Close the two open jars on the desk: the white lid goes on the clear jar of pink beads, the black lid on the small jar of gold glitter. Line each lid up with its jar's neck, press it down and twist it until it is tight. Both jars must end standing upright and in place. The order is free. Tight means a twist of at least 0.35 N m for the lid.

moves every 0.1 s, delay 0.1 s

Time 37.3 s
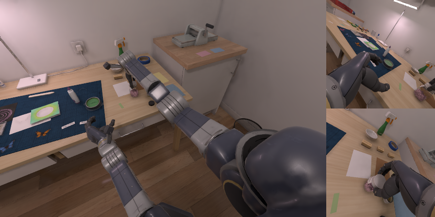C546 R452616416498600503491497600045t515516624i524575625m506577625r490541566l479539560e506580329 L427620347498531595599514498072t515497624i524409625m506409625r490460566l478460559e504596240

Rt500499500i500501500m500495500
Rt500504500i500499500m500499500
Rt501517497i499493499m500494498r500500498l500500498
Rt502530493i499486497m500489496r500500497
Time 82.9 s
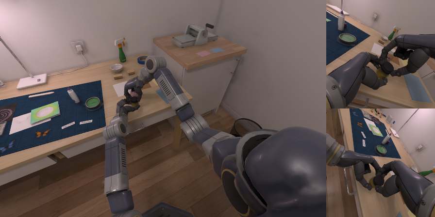C546 R460614379496600499406497535028t513526624i524569625m506569625r490543556l478542551e528604323 L459623378553542574581500441036t515479624i524429625m506428625r490459557l478459553e470621251

R501500499500518499500 L502500498500484500500
R500500499501513500500 L501500498500488500500
R499500498501510500500 L499500498500489501500r500499499
R499500498500510499500 L501500498499490501500
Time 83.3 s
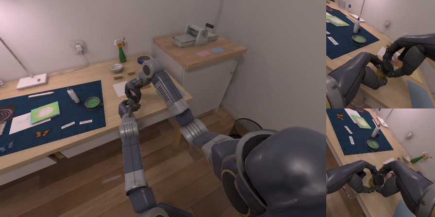C546 R460614379496600500418497557028t514526624i524569625m506569625r490543556l478542551e528608320 L459623378535542584592500461036t515480624i524429625m506428625r490458557l478458551e488610250

R500499498500510499500 L502500497499491500500
R500499498500511500500 L503500498499491500500
R500499499500513500500 L502499498500488500500
R499498499500515500500 L501498498500485500500
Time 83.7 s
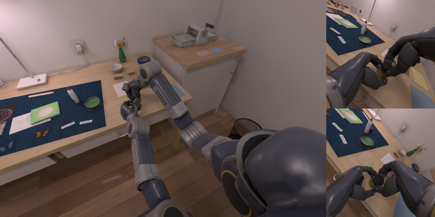C546 R461615379497600501429497570028t514526624i524569625m506568625r490543556l478542551e527609319 L460623378523543587597499475036t516479624i524428625m506428625r490458556l478458551e497598252

R499498498500515500500 L500499498500485501500
R499499498500514500500 L501499498501486501500
R500499499500511500500t507530489i497483495 L501499498501489500500
R500499499501506500500
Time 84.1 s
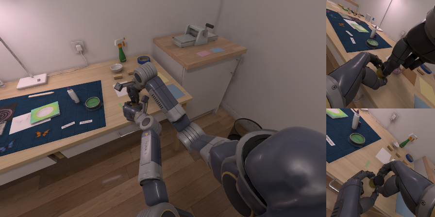C546 R460615379497600501445498584028t512526624i524569625m507569625r490543556l478542551e525610317 L460623378504542591600500496036t515479624i524428625m506427625r490458556l478458551e493604252

hold
hold
hold
Rt510531489m499484493
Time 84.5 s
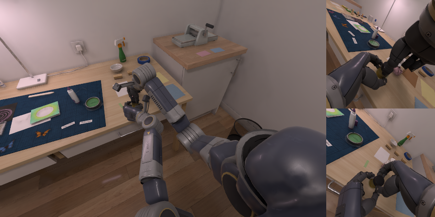C546 R460615379497600502448497585028t512526624i524569625m507569625r490543556l478542551e524611317 L460623378502542591600500498036t514479624i525428625m506427626r490458556l478458551e492603253

hold
hold
hold
Lt505468490i497518495m500518493r500499500
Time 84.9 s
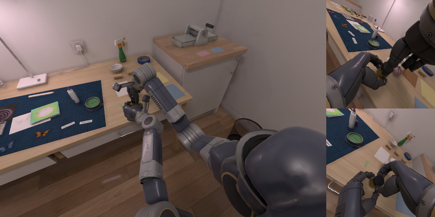C546 R461615379497600502447497585028t513525624i524569625m507568625r490543556l478542551e524611317 L460623378502542591600500497036t514479624i525428625m506427626r490458556l478458551e492603253

hold
R500499500500507500500
R500499499500520500500
R500499499500529500500t510531489
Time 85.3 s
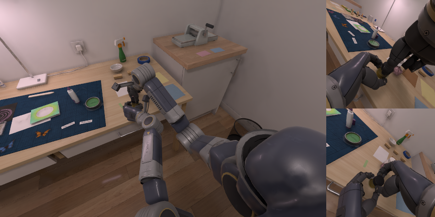C546 R461615379497600501454497589028t513525624i524569625m507568625r490543556l478542551e524611317 L460623378503542591600500497036t514479624i524429625m507427625r490457556l478458551e492603253

R500499498500532500500
R500499498500530499500t513531488e487492503 Lt507468489
R500499498500524499500e493489507
R501499499500516500500t516532488
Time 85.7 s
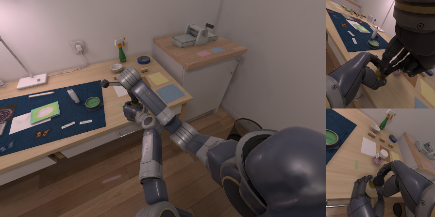C546 R461615379498600503496497600028t509525624i524568625m507569625r490543556l478542551e518609317 L460623378503542591600500497036t512479624i524429625m508427626r490457556l478458551e492604253

R501499499500508500500 Lt509468490
Rt518532488
hold
Rt519533487 Lt510467490
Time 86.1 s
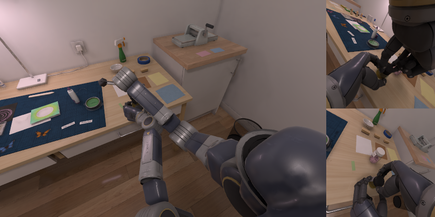C546 R461615379498600503505497600028t509525624i524567625m507569625r490543556l478542551e517608318 L460623378503542591600500496036t512479624i524429625m508427626r490457556l478458551e492604253

R500499499500502500500
hold
Rt519533487
Lt510467490m498519493
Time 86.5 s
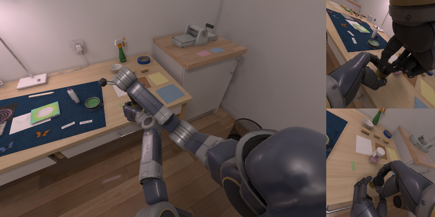C546 R461615379498600503505497600028t511525624i524568625m507568625r490543556l478542551e517608318 L460623378503542591600500496036t513479624i524429625m508427626r490457556l478458551e492604253

Lt507480495i498511497m498512496
Lt501497500i500502500m500502500
Lt500501500i500499500m501499500
Lt500502500i500498500m501497500
